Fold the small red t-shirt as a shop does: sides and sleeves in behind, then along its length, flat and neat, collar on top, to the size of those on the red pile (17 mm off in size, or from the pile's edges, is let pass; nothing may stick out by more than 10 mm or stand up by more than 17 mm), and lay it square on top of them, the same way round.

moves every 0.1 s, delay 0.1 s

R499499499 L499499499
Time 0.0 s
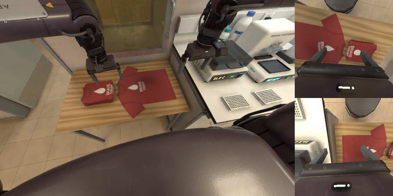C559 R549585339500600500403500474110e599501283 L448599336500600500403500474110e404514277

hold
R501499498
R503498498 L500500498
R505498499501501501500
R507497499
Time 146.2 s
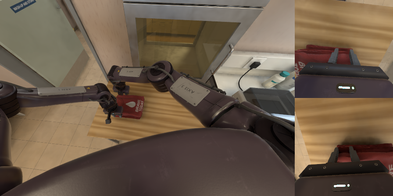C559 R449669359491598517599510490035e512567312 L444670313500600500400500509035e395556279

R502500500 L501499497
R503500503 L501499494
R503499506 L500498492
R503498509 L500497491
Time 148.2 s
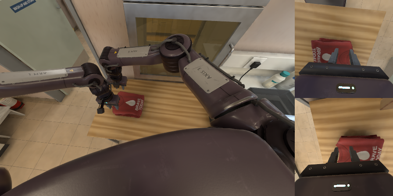C559 R449642355491598516599511490035e521549319 L444642316501600500401500510035e391541276

L501497501
hold
L501499499
hold
R505499497 L501500499500502500500
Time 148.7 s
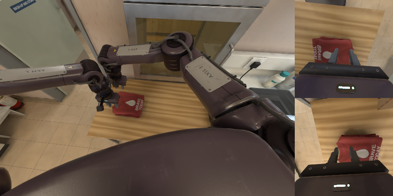C559 R448640355491598516599511490035e521548319 L445640318501600500401501510035e392540276

R510499496500500499504 L501500499500504500504
R515498495499500499500 L502500500500506500500
R519498493499500499508 L502499500500508500509
R523498493499501499500 L501499501500510500500
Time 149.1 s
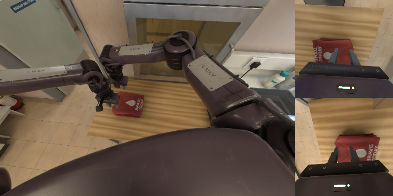C559 R453640353492599515599510490037e527547322 L445640318501600500402501517035e392540276

R526498492499501499504 L501500501500512501514
R527498491499501498500 L501501502500513501500
R527498491499500498504 L501501502500515500505
R526498491499500498500 L500502503500516500500
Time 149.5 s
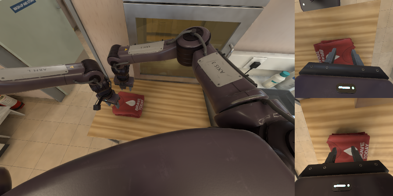C559 R462639350494599514599508489047e534546324 L445641319500600500406500533049e393540277

R526498490498501498503 L500502504500516500506e507496505
R526498491 L501501504500516500500
R526498491499501499504 L501501504500516500505
R526498491499501498500 L501502505500516500500
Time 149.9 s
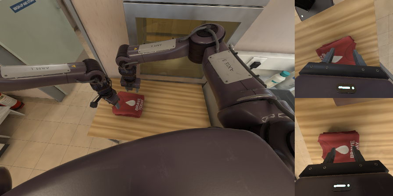C559 R473638347496599512599505488054e544545325 L445641321500600500416501555060e394538278

R526498491499501498504 L500503506500516500505
R526498491498501498500 L500503506501516500500
R525498491498501498503 L500503506501515500506
R523498492 L500503506500515500500
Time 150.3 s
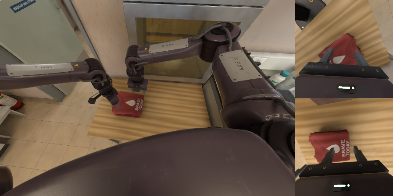C559 R484638343499599510599503486062e553544325 L444643323501600500433501574070e396537279

R520499493499500498500e513497499 L501503506500516500505
R515499494e507495499 L501503507500516500500
R510499495e503494499 L500503507500516500505
R505499497e501495499 L499504507500516500500
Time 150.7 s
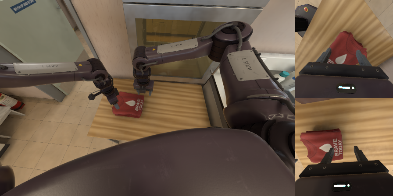C559 R493638340501600509599500486065e560542325 L444645327500600499455501589086e399537282

R502499499 L499503508501516500506e510498506
L500504508501516500500
L500503509501516500505
L500504509500515500500
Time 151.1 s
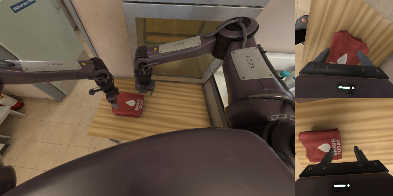C559 R494637340501600509599500486065e561541324 L444646331500600500475500597092e402536284

L500504509500515500504
L500504508500514500500e509506506
L500503507500513500503e506510505
L499503506500511500500
